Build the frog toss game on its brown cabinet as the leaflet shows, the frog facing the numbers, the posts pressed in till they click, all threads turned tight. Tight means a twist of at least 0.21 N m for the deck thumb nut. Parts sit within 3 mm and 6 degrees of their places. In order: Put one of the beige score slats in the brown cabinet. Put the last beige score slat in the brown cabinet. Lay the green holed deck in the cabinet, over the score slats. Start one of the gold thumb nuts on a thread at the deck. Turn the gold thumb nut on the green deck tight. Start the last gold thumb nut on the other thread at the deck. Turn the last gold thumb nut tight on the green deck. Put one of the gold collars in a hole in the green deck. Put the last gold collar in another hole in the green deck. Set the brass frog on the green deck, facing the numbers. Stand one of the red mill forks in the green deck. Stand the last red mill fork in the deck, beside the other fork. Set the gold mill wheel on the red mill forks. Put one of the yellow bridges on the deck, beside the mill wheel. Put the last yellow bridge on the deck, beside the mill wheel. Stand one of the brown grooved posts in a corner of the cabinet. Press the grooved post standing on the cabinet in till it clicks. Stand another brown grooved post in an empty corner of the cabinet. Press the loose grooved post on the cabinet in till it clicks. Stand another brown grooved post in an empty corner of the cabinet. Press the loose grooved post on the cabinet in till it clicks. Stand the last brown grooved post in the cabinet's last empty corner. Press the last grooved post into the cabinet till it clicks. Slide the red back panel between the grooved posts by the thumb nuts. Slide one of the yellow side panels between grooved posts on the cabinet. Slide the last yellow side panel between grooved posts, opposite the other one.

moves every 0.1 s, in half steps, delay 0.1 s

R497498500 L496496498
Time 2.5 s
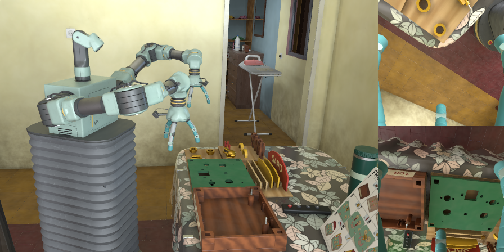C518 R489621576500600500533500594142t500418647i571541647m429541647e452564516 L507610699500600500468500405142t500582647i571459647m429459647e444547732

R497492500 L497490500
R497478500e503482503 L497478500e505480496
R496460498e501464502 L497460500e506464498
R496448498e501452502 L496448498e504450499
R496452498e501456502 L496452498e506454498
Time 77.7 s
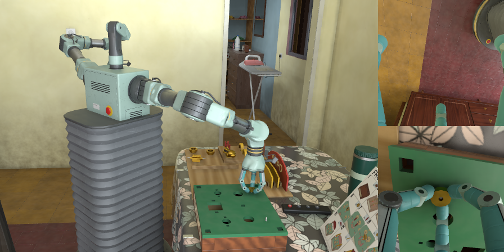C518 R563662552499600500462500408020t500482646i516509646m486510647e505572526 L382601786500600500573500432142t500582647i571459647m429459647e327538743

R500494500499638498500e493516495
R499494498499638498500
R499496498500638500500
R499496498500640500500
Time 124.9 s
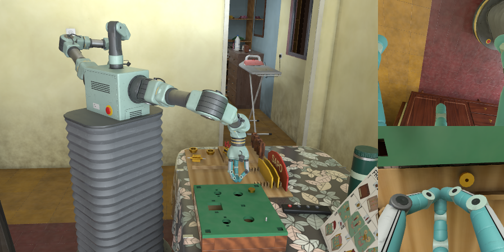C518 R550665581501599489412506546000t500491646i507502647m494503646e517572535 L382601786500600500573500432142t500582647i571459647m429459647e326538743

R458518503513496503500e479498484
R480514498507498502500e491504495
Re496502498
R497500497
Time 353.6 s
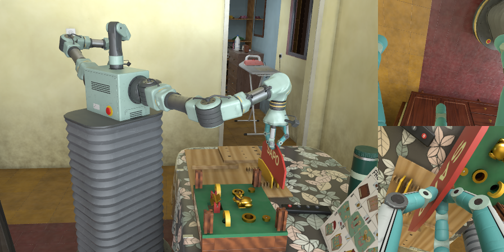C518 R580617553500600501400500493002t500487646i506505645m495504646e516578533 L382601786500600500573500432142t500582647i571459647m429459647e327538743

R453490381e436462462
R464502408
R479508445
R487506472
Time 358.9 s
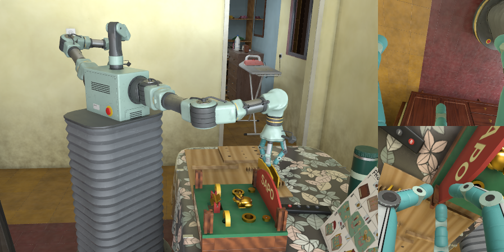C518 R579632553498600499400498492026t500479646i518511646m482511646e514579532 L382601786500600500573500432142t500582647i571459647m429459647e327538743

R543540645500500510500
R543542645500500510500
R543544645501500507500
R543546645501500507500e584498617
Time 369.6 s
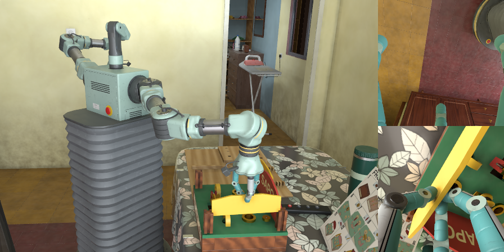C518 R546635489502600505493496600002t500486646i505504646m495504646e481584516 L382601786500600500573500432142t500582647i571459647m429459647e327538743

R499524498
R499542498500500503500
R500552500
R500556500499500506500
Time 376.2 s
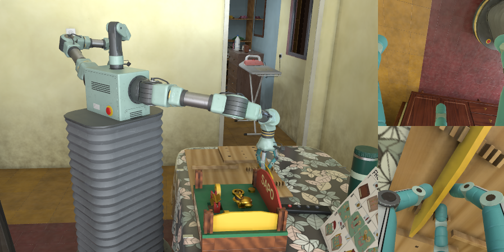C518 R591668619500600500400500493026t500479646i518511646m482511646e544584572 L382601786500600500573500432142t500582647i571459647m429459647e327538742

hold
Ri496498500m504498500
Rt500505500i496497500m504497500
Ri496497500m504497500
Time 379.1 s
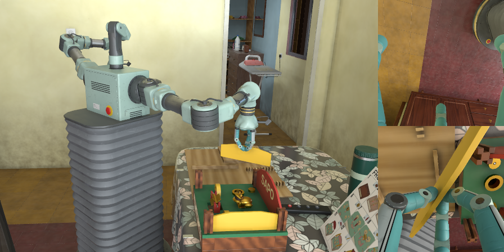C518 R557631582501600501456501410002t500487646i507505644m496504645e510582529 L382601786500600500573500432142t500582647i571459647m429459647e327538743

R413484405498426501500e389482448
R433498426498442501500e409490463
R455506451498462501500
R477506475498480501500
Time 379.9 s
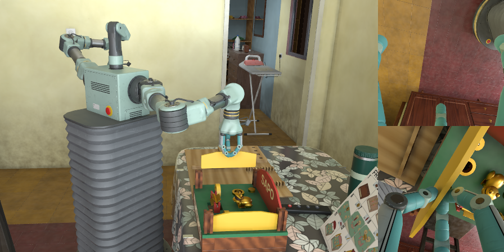C518 R540629562500600500507500400002t500487646i507505644m496504645e487579518 L382601786500600500573500432142t500582647i571459647m429459647e327538743

hold
R500502497504500499500
R500508497508502501500
R502512496508502501500
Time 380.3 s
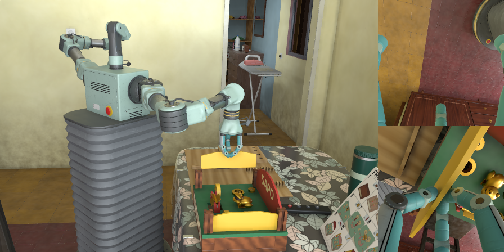C518 R540629562500600501507501400002t500487646i507505644m496504645e486579518 L382601786500600500573500432142t500582647i571459647m429459647e327538743

R499510496507502502500
R499508496
R497506497
R499506498
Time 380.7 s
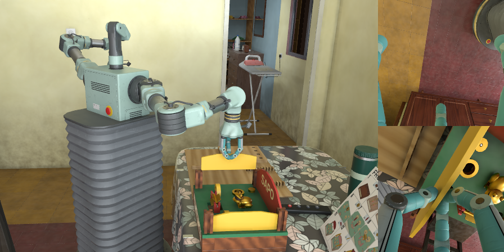C518 R540631562499600504506504400002t500487646i507505644m496504645e485581517 L382601786500600500573500432142t500582647i571459647m429459647e327538743

R499506498
R499506498
R497508500
R497508500
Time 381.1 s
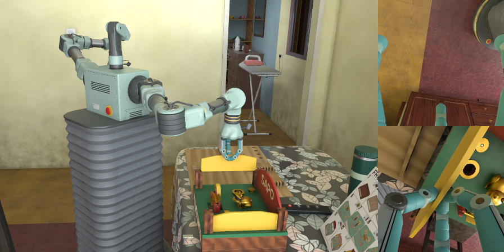C518 R540633562499600504506504400002t500487646i507505644m496504645e485581517 L382601786500600500573500432142t500582647i571459647m429459647e327538743

hold
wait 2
R499498498
R502498499
R504496499
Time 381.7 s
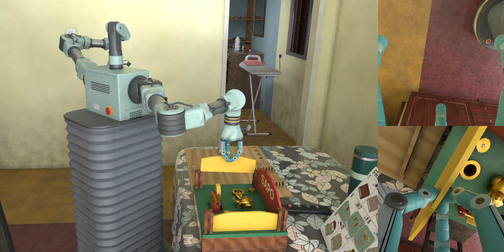C518 R540634562499600504506504400002t500487646i507505644m496504645e485582517 L382601786500600500573500432142t500582647i571459647m429459647e327538743

R506496501
hold
hold
R499500498500500497500
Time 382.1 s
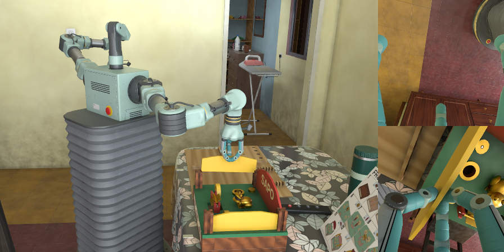C518 R541634562499600504506504400002t500487646i507505644m496504645e486582517 L382601786500600500573500432142t500582647i571459647m429459647e327538743

R496502498
R496504498501500494500
R494504499501500494500
R493506498501500492500
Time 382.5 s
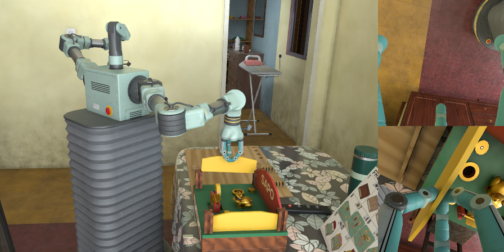C518 R541634562500600504506504400002t500487646i507505644m496504645e485582517 L382601786500600500573500432142t500582647i571459647m429459647e327538743

hold
R496502498501500494500
hold
hold
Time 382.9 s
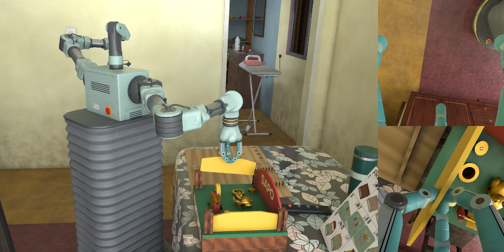C518 R540635562504600505506505400002t500487646i507505644m496504645e483584517 L382601786500600500573500432142t500582647i571459647m429459647e327538743

R499484498
R499468498e503496500
R499456498
R497454500
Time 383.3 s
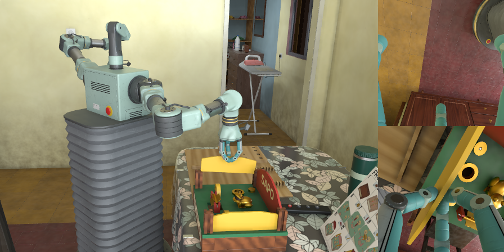C518 R540634562504600505506504400002t500487646i507505644m496504645e483583517 L382601786500600500573500432142t500582647i571459647m429459647e327538743

R497468500
hold
R499492498
hold
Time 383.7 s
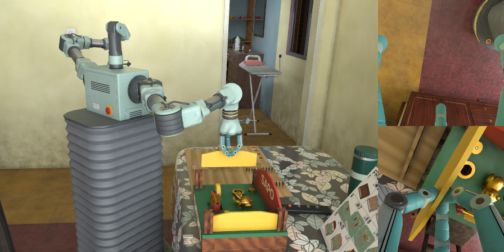C518 R540628562504600505506505400002t500487646i507504644m496504645e483581517 L382601786500600500573500432142t500582647i571459647m429459647e327538743

hold
hold
R499500498
R497506500
R498510501
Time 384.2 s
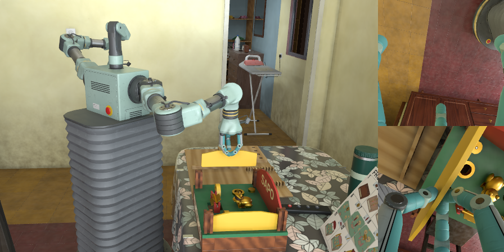C518 R540628562504600505506505400002t500487646i507504644m496504645e483581517 L382601786500600500573500432142t500582647i571459647m429459647e327538743

R498512501
R500512500500502497500
R500512500
R499510498
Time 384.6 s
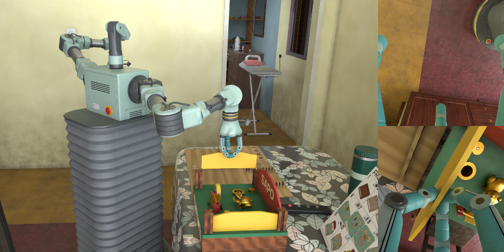C518 R541630562505600505506504400002t500487646i507504644m496504645e483582517 L382601786500600500573500432142t500582647i571459647m429459647e327538743

R499508498
R499506498
R499506498
R499506498
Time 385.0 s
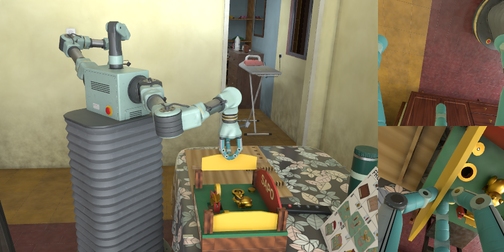C518 R541632562505600505506504400002t500487646i507504644m496504645e483583517 L382601786500600500573500432142t500582647i571459647m429459647e327538743

R497506497
R497508497
R499506498
R499504498
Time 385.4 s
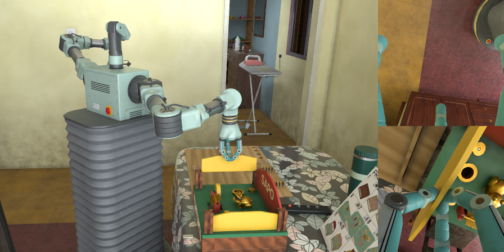C518 R540634562505600505505505400002t500487646i507504644m496504645e482584517 L382601786500600500573500432142t500582647i571459647m429459647e327538743

hold
hold
R500502500
R499512498
R500526497e503514503
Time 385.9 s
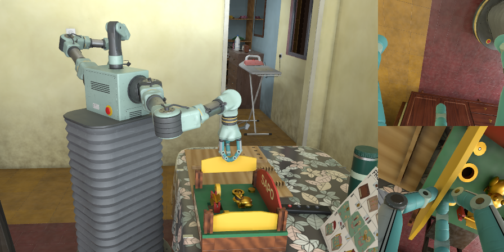C518 R540634562505600505505504400002t500487646i506504644m496504645e482584517 L382601786500600500573500432142t500582647i571459647m429459647e327538743

R502544496501500502500e498524501
R504558499e504528505
R509564498500500503500e507528505
R507566499e503528503
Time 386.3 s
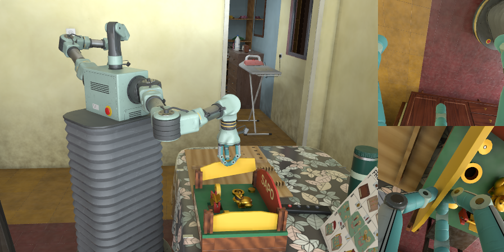C518 R539639562505600505505505400002t500487646i506505644m496504645e482587517 L382601786500600500573500432142t500582647i571459647m429459647e327538743

R503564497
R500552497
R499534498
hold
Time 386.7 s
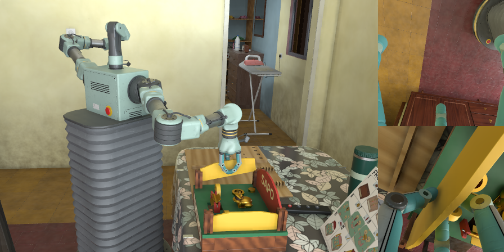C518 R541648562504600505505504400002t500488646i506505644m496505645e482590517 L382601786500600500573500432142t500582647i571459647m429459647e327538743

R497514497m520486484
hold
hold
R497502497
R497492497
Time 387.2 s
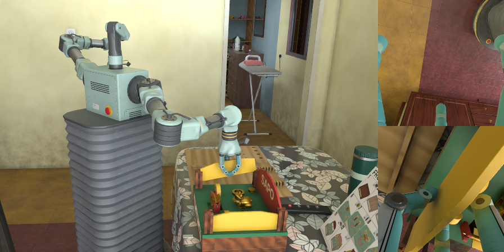C518 R541649562504600505505505400002t500488646i506505644m496505645e482591517 L382601786500600500573500432142t500582647i571459647m429459647e327538743

R496484498498500504500
R496480498499500508500
R494478499498500514500
R494478499498500517500
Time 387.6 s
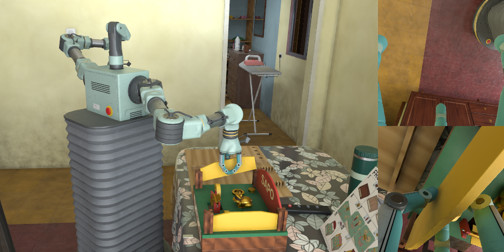C518 R541647562500600504505504400002t500487646i506505644m496505645e484588517 L382601786500600500573500432142t500582647i571459647m429459647e327538743

R494478499498500520500
R494480499499500518500
R494484499
R494490499501500507500
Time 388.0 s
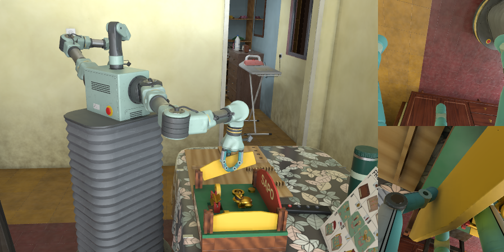C518 R541644562492600503505504400002t500487646i506505644m496505645e488585518 L382601786500600500573500432142t500582647i571459647m429459647e327538743

hold
hold
hold
R498496501498498501500
R504496502497498503500
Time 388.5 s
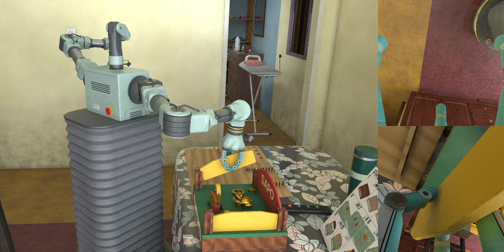C518 R541644562490599503505504400002t500487646i506505644m496505645e489584519 L382601786500600500573500432142t500582647i571459647m429459647e327538743

R513494503
R520490502
R517488502498500510500e533492512
R510486500498500520500e541486516
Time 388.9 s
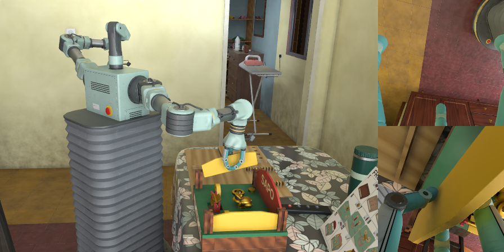C518 R543643562489599502505502400002t500487646i506505644m496505645e492583520 L382601786500600500573500432142t500582647i571459647m429459647e327538743

R504488499499500527500
R500490500498500530500
R497490500498500530500
R494490499498500530500
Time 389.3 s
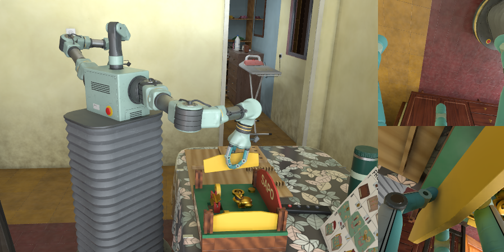C518 R543641562475597501505502400002t500487646i506505644m496505645e499580522 L382601786500600500573500432142t500582647i571459647m429459647e327538743

R493492498498500530500
R490494498497500528500
R489498499498500520500
R489500499499500511500
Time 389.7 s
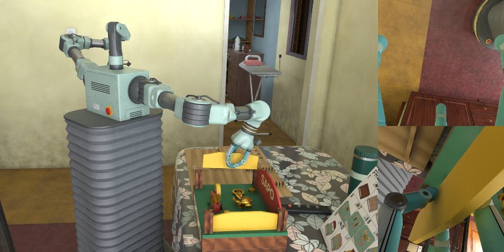C518 R542640562459591499505501400002t500487646i506505644m496505645e506577526 L382601786500600500573500432142t500582647i571459647m429459647e327538743

hold
hold
hold
hold
hold
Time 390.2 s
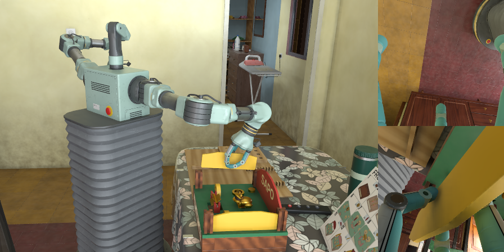C518 R541641562456590499505501400002t500487646i506505644m496505645e507576527 L382601786500600500573500432142t500582647i571459647m429459647e327538743

R497498500500500497500
R496502498501500489500
R496506498502502486500
R496508498
R496508498
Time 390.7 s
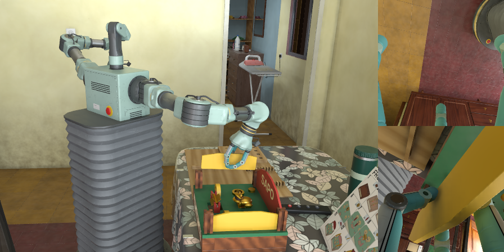C518 R541642562461592500504502400002t500487646i506505644m496505645e505577526 L382601786500600500573500432142t500582647i571459647m429459647e327538743

R499506498
R499506498
R499508498
R497508500
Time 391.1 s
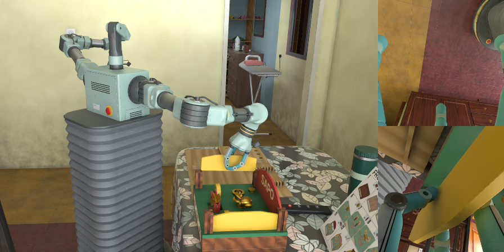C518 R540643562462592500504502400002t500487646i506505644m496505645e504578525 L382601786500600500573500432142t500582647i571459647m429459647e327538743

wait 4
R500496500
hold
hold
R499500498500500497500
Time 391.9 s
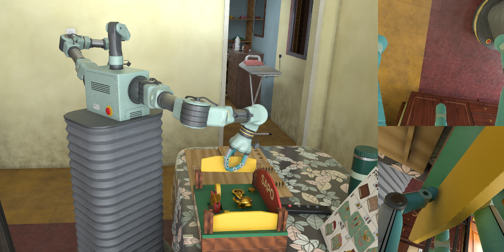C518 R541644562462592500504502400002t500487646i506505644m496505645e504578525 L382601786500600500573500432142t500582647i571459647m429459647e327538743

R499502498e496510498
R499504498501500494500
R497504500501500494500
R497504500501500494500
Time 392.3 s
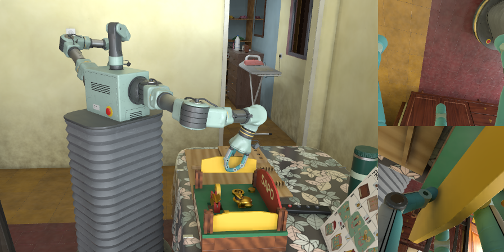C518 R541645562463593500504502400002t500487646i506505644m496505645e504579525 L382601786500600500573500432142t500582647i571459647m429459647e327538743

hold
hold
hold
hold
R499512498
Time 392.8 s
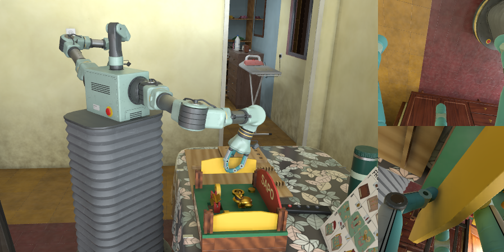C518 R541646562465594500504502400002t500487646i506505644m496505645e503580524 L382601786500600500573500432142t500582647i571459647m429459647e327538742

R499526498
R499542498
R500550500
R500554500
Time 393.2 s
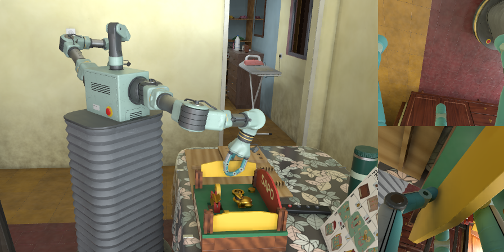C518 R541652562465594500504502400002t500487646i506505644m496505645e503581525 L382601786500600500573500432142t500582647i571459647m429459647e327538742

R499554498e508522507
R499546498
R499536498502500499500
hold
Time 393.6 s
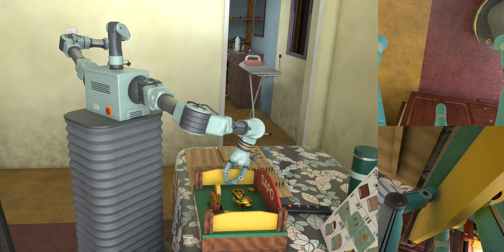C518 R541660562465594500504502400002t500487646i506505644m496505645e505584526 L382601786500600500573500432142t500582647i571459647m429459647e327538743

R497508500
hold
hold
hold
Rt500510496i490494494m511492493
